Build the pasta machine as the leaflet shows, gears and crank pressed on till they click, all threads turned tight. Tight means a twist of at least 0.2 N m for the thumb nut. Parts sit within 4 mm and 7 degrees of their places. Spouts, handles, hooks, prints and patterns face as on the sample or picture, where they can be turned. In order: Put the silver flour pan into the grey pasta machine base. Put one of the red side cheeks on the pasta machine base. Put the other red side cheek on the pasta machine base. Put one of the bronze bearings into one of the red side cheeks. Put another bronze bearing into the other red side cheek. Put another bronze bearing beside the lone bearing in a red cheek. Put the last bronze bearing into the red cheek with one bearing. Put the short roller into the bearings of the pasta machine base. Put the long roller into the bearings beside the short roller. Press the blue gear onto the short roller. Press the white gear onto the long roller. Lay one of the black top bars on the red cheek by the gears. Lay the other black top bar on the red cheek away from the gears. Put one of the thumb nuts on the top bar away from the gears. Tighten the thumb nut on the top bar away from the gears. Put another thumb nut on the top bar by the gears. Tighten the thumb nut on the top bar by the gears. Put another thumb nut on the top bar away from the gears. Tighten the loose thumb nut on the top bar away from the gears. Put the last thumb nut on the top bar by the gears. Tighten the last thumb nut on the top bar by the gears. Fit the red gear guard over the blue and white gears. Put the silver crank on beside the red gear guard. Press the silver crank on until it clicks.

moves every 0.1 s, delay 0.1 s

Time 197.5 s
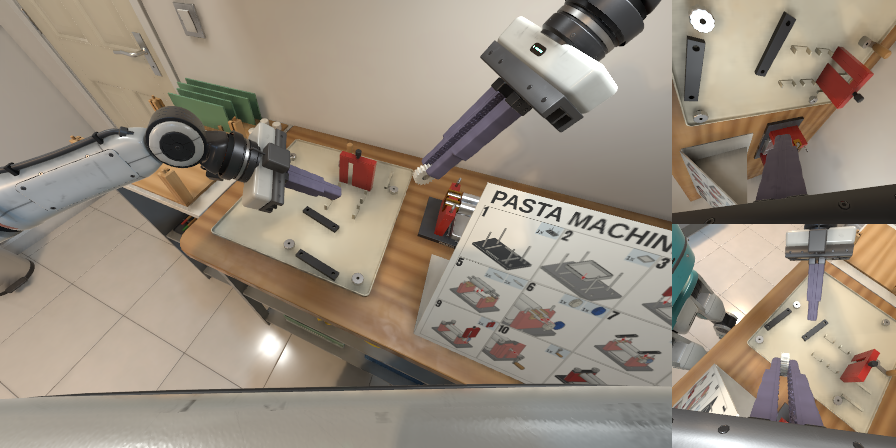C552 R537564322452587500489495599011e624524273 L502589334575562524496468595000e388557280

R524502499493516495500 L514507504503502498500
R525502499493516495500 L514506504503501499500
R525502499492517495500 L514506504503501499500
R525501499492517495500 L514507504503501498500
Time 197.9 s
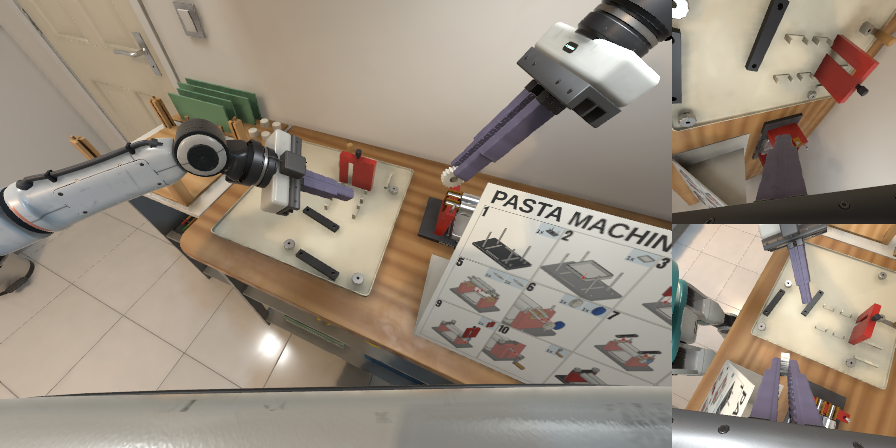C552 R550565321459591501518507598011e627523269 L509592336577559525498463593000e392560283

R523502499493515496500 L514506504502501498500
R514501499496509497500 L508504503501501499500
R505500500
hold
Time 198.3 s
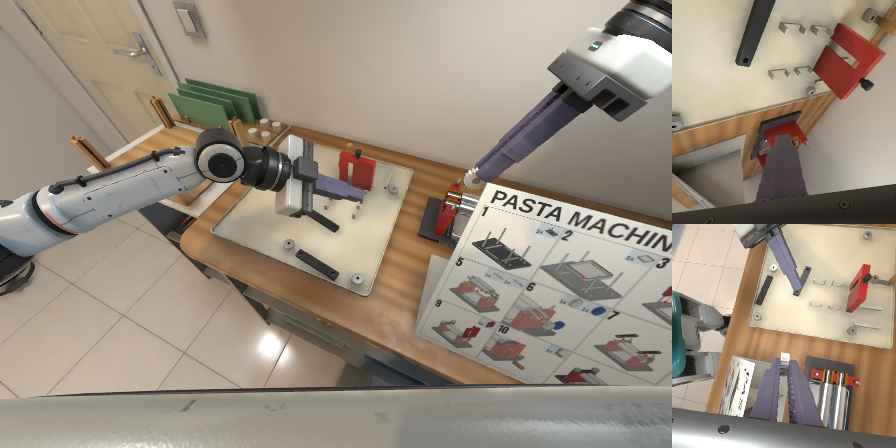C552 R558565321463593500536514592011e628523266 L514595338579556525499461592000e395563285

R499500500
R501500500500501500500 L501500500
R510501499497507499500 L507503501501501500500
R520501499494514497500 L512505503503501499500
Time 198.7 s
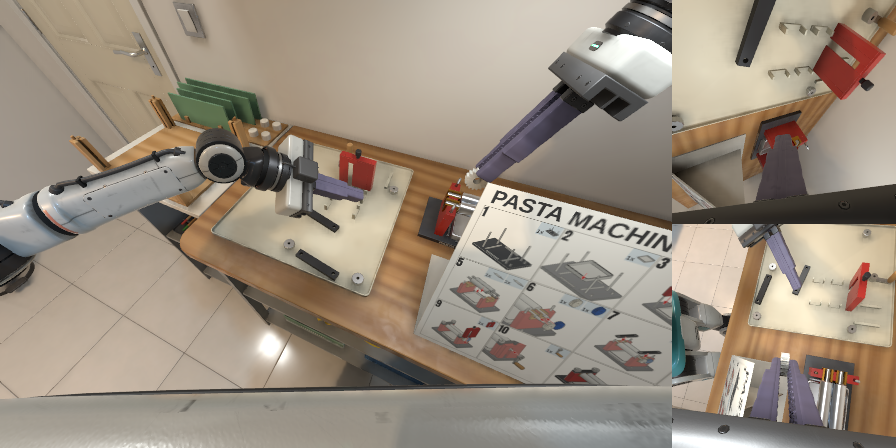C552 R558565321464593500537514592011e629523266 L514595338579556525499461592000e395563285

R525502499493517496500 L514507504503501499500
R526502499493517495500 L515506504503501499500
R525502499493517495500 L514506504503502498500
R525501499494517496500e504498491 L514507504503502498500e510504505
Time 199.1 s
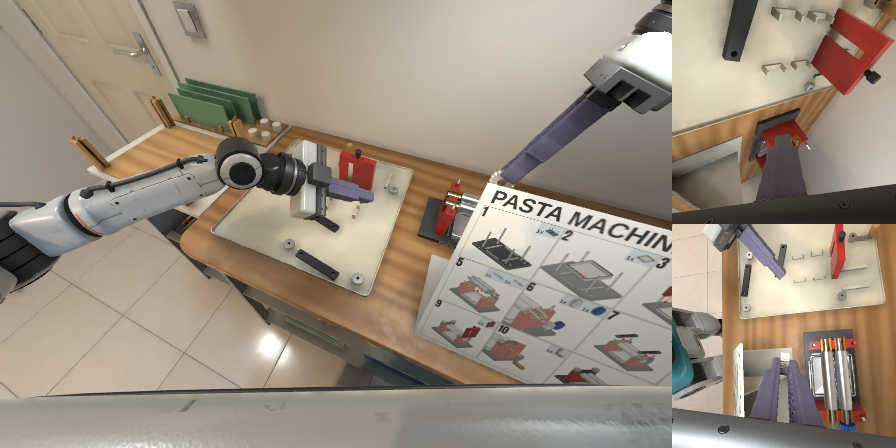C552 R569566321470595499560520577011e630524263 L521597339580554526500457590000e400566287

R525501499496517496500 L515507504503501498500
R525501499497518495500 L514506504503501499500
R525502499497518495500 L514507504502501499500
R524502499497518496500 L514506505503501499500
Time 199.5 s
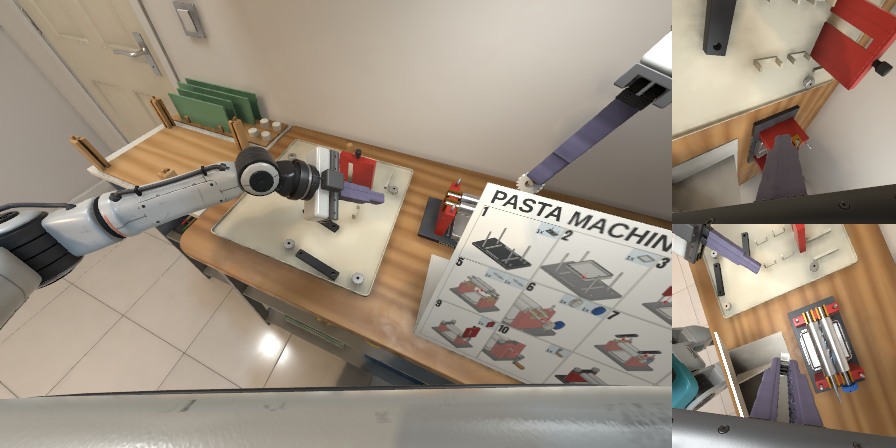C552 R579567320475597500578520560011e632524259 L526600341582551526501453588000e404568289

R525501499498518496500 L514507504503501498500
R525501500498518496500 L514507503503502498500
R525501499498518496500 L514507504503502499500
R525502500497518495500 L515506504502501499500
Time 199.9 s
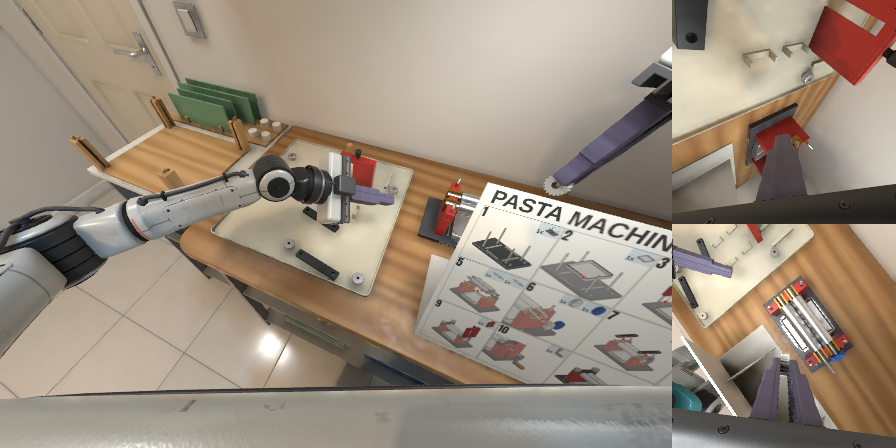C552 R590567320481598502592517535011e634526255 L533603343584548526502449586000e409571290

R525502499497518495500 L514506504502501499500
R525501499498518496500 L514507504503501498500
R525501499498518496500 L514507504503501498500
R525501499498518496500 L514507504503501499500
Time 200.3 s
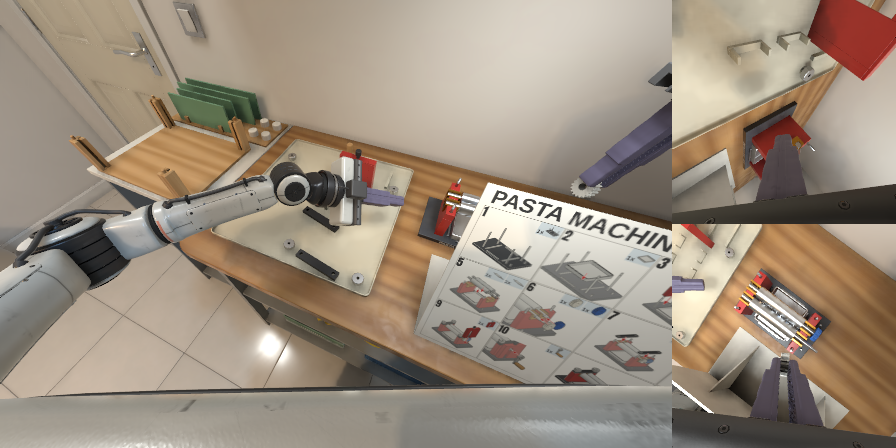C552 R602568319489599503599511504011e635527252 L540607345586545526503446584000e415574291

R525501499497518496500 L514506504503502499500
R525502498497518496500 L514506504503502498500e513503503
R525507498498518495500 L514506504503501498500
R524514499498517495500 L514507504503501499500
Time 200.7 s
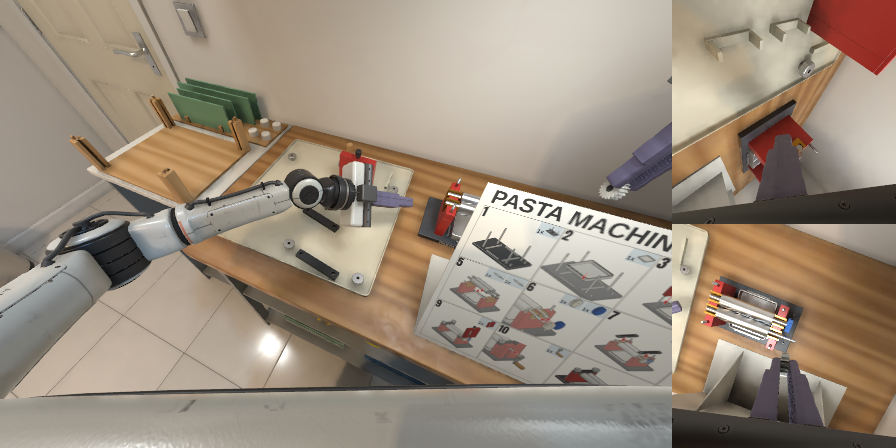C552 R613569319495600501597505476011e636528250 L546609347587542526504442581000e421576292

R518530499498513497500e503506492 L514508504502501499500
R511546500499508498500e504509489 L515507504503501499500
R505552500 L515506504503501499500
R501550500500501500500 L514506504503501498500
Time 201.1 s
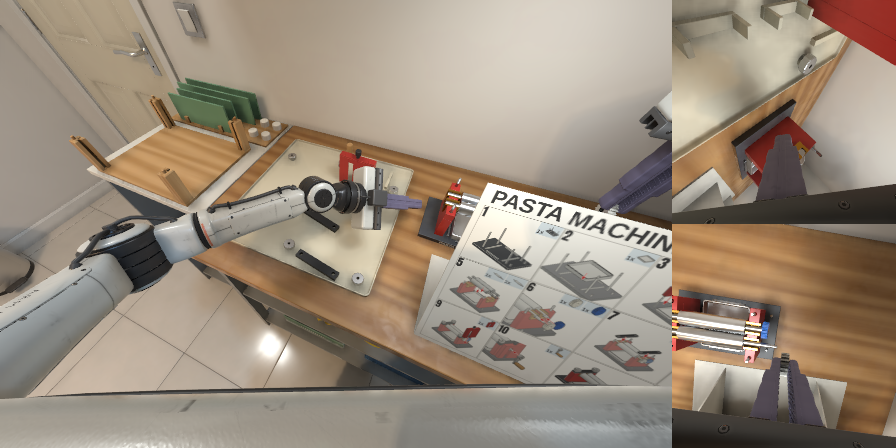C552 R620581318500600499592500460011e637531247 L552612348588539526504439579000e428579292

R499540500 L513507504503501498500
R498529501 L514507504503502499500
R498521501 L515506502502501499500
R498516500 L515505501502501499500
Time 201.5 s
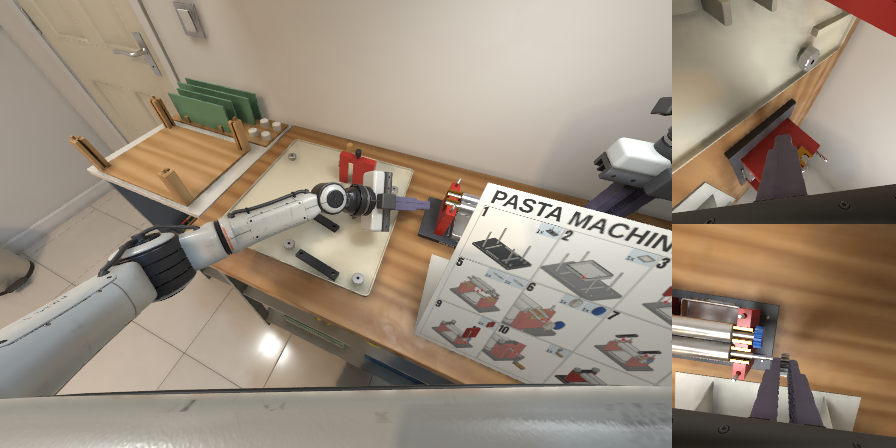C552 R620600318500600499591500459011e638535246 L559615350590536525505435576000e436583291

R499509500 L513503499
L511501497
L507500498
hold
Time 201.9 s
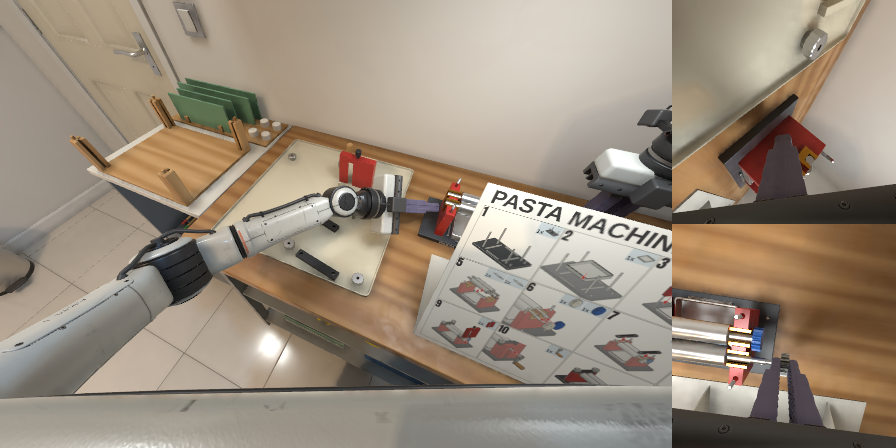C552 R620604318500600499591500459011e638535246 L565616349590535525505434575000e442584290

hold
hold
R496499502501500500500
R492499504
R489500505
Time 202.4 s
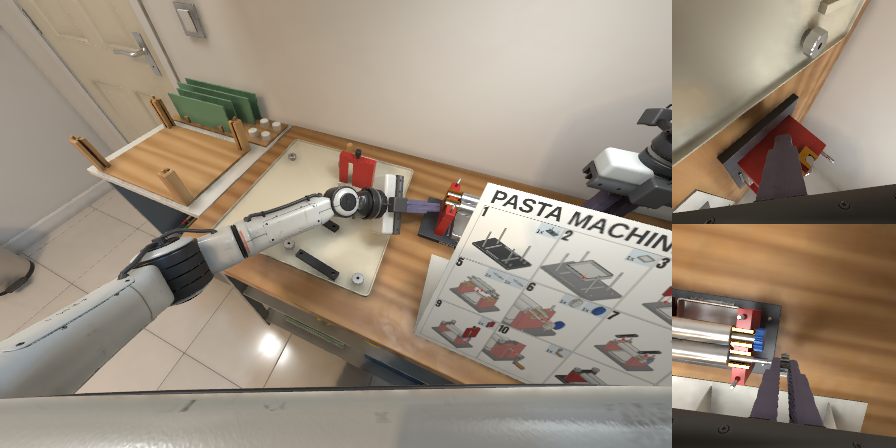C552 R618604319500600500591500459011e638535246 L565616349590535525505434575000e442584290

R488500506
R490500505
R491500504
R491500504
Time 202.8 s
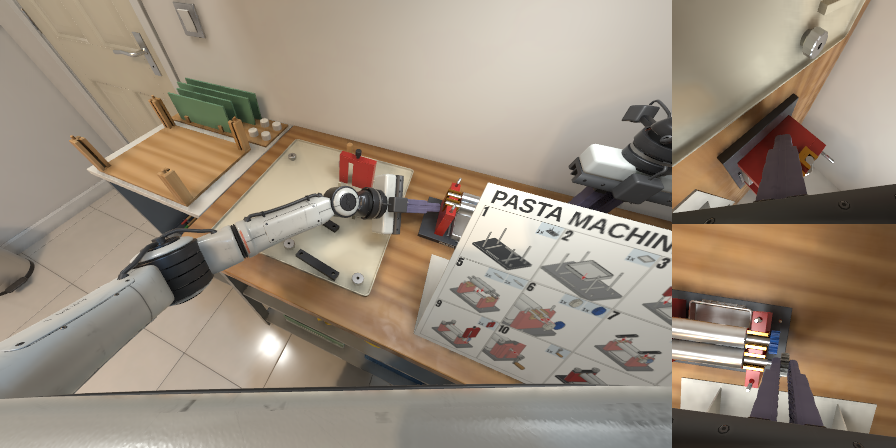C552 R614603321500600500591500459011e637534249 L565616349590535525505434575000e442584290

R491500504
R492500503
R493500503
hold
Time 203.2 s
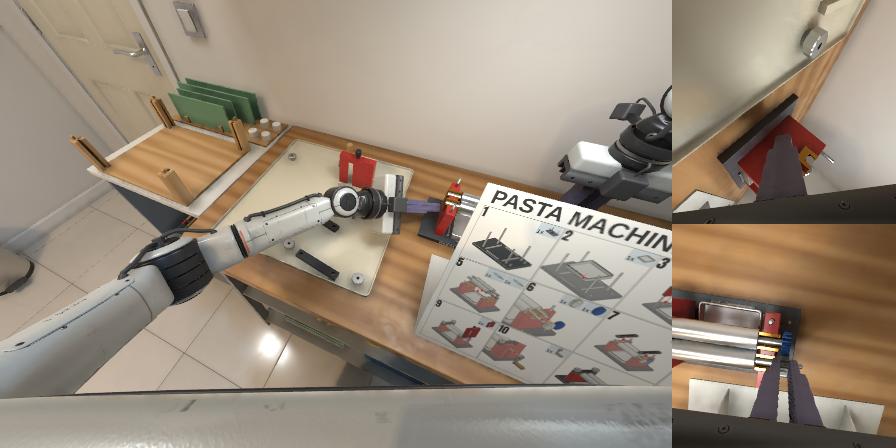C552 R611603323500600500591500459011e636534252 L565616349590535525505434575000e442584290

hold
R498500501501500501500
hold
L501500499
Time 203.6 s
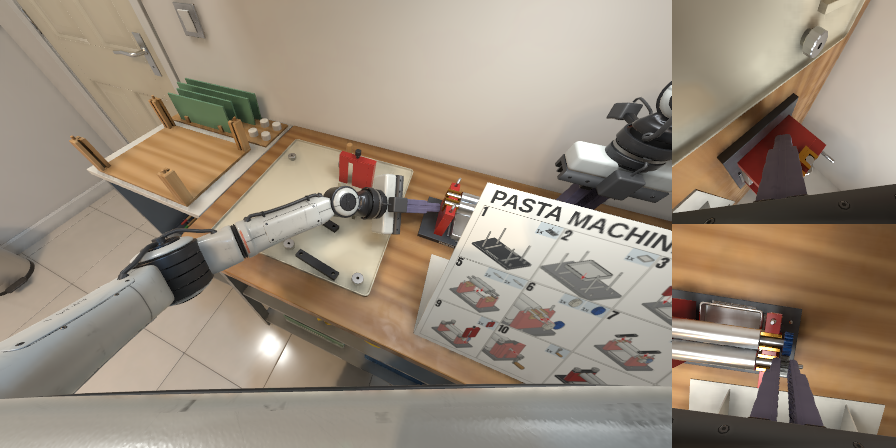C552 R610604323500600500591500459011e636533253 L565616349590535525505434575000e442584290

R495500503501500502500 L504500497
R491499505502499504500 L507499496500501499500
R486498507503499505500 L507499495
R482498510504498507500 L510499492499502499500
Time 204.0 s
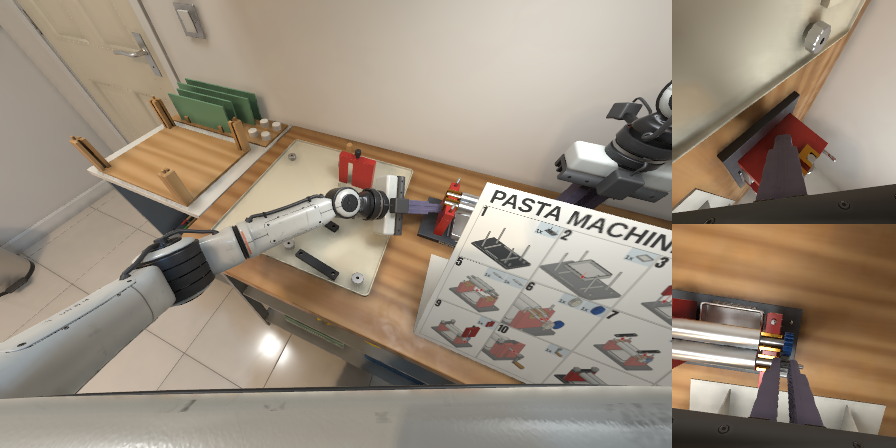C552 R609603324500600501591500459011e635533253 L565616349590535525505434575000e442584290

R478498512505498508500 L515498486499504499500
R474497514506498509500 L520498481499505498500
R472497515507497510500 L523497478498505498500
R470497516 L525496477
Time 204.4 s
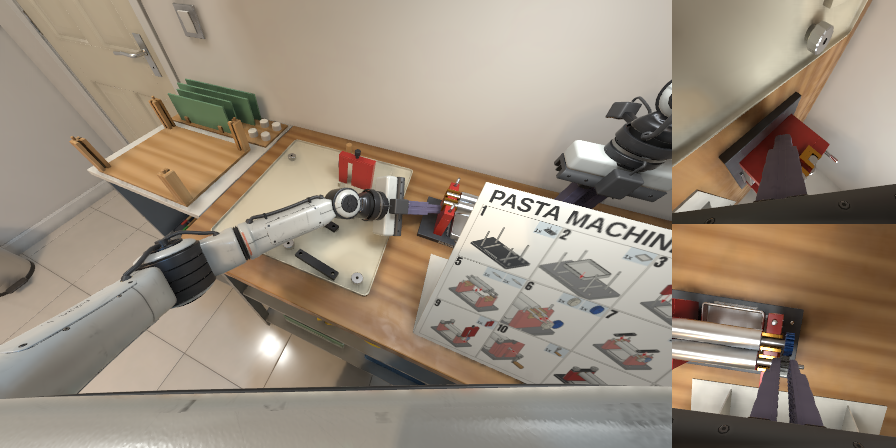C552 R609603324499600501591501459011e635534253 L565617349590535525505434575000e442585290

R499500501500500500500 L499500502500500500500
hold
hold
L503499498500501499500
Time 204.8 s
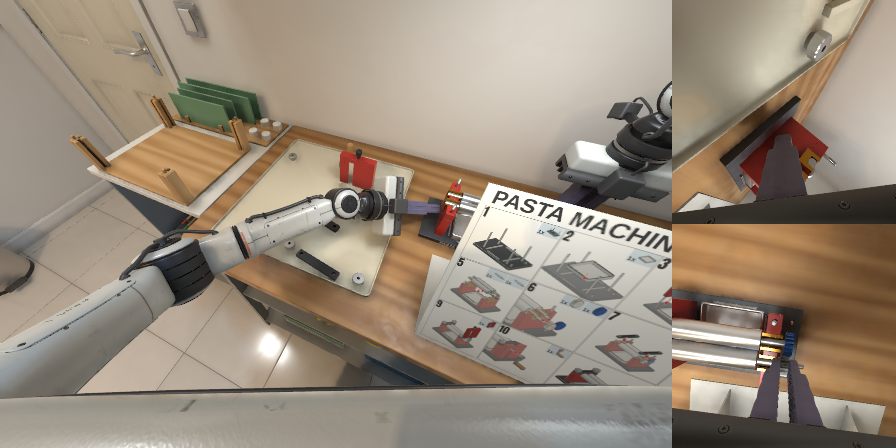C552 R610603323500600500591500459011e636534252 L566617349590536525505434575000e443584290

R498500501 L500500499
R499500501 L500499500
R500500500 L499497500
R501500499501501501500 L499495501501500499500
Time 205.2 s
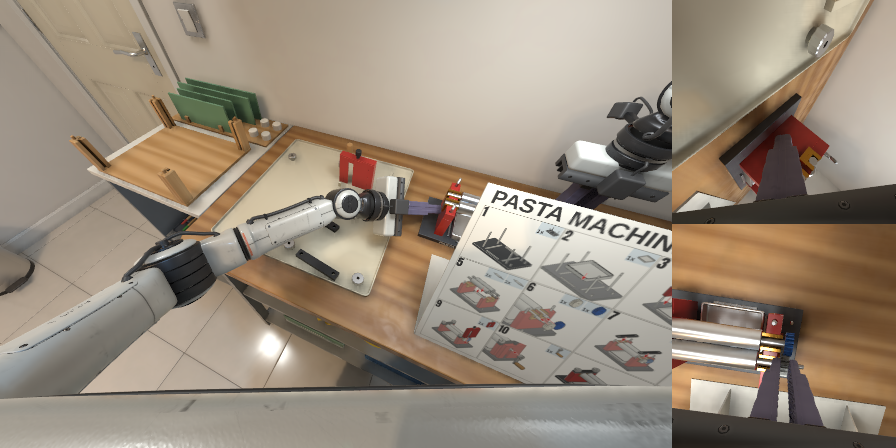C552 R610603323500600500591500459011e636534252 L566617349590535525505434575000e443585290

L498497501
hold
hold
hold
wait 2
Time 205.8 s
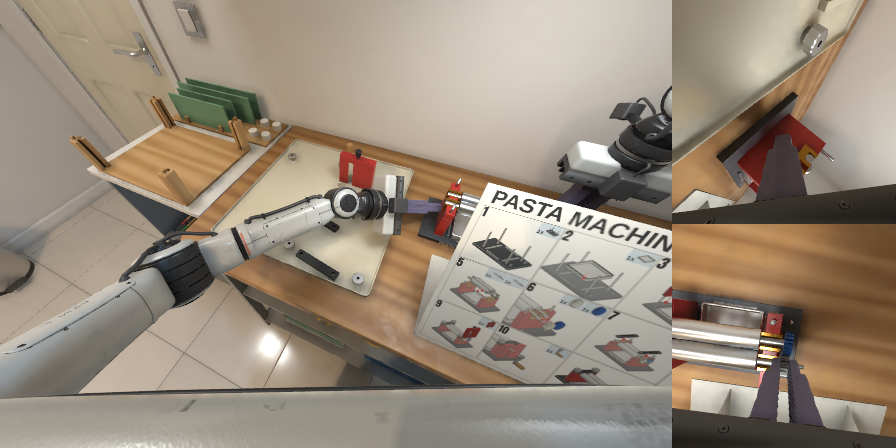C552 R610603323499600501591501459011e636534252 L565616349591534525504434575000e442585290

R501500500
hold
R501500500
hold
hold
R501500500500500500512
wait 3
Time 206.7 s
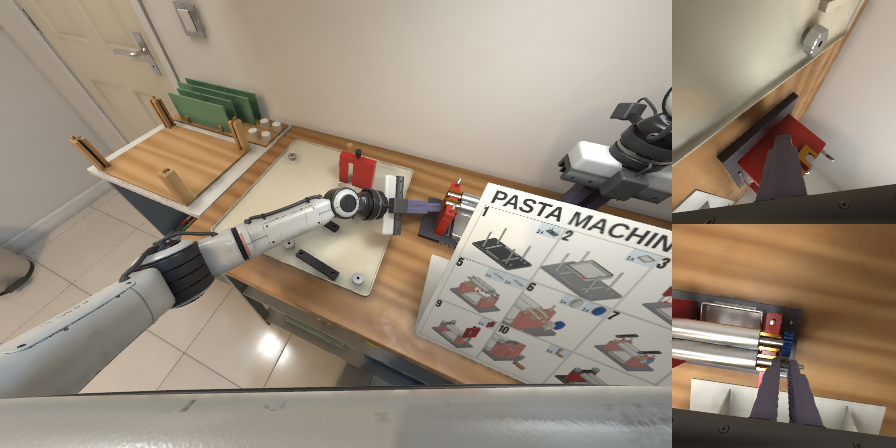C552 R610603323499600501591501459011e636534252 L565616349591534525504434575000e442585290

hold
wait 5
R499500500
hold
R499500501
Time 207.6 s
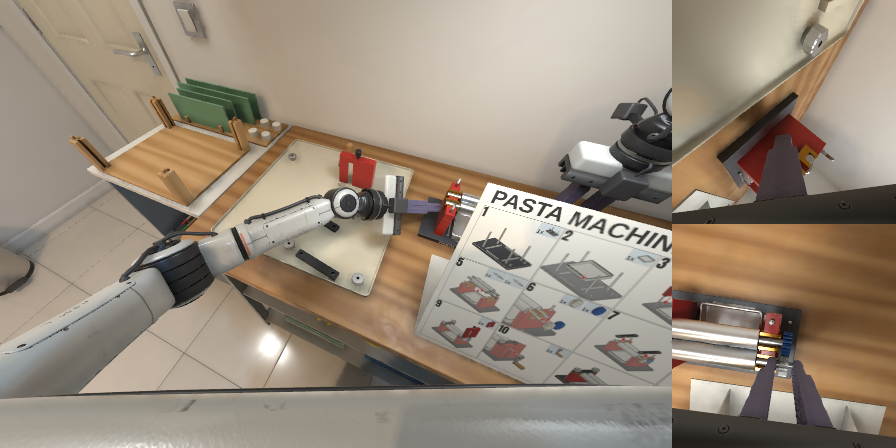C552 R610603323499600501591501459023e636534251 L565616349591534525504434575000e442585290

hold
hold
R500492499 L493500503
R499481499 L484499506
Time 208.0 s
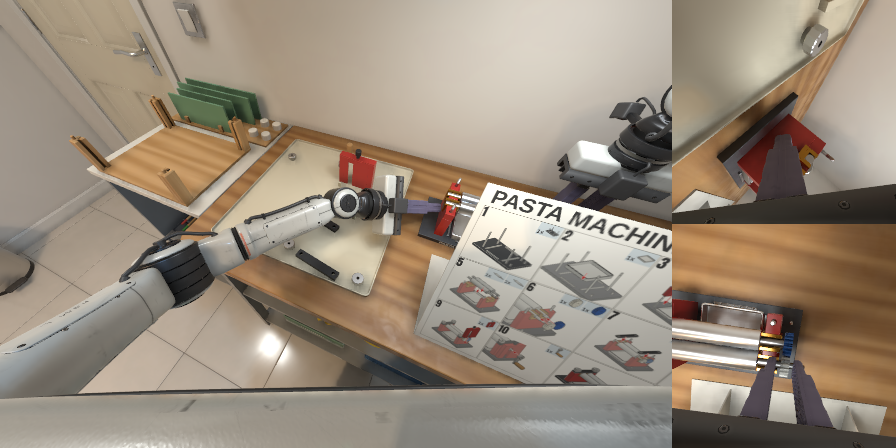C552 R610603323499600501591501459023e636534252 L565616349591534525504434575000e442585290

R495467500500499500500 L470498504499500503500
R489456500500497500508 L459495498498500507500
R476458499500492500500 L453492490497501510500e452474509
R463467499499488500500 L452491484496501512500
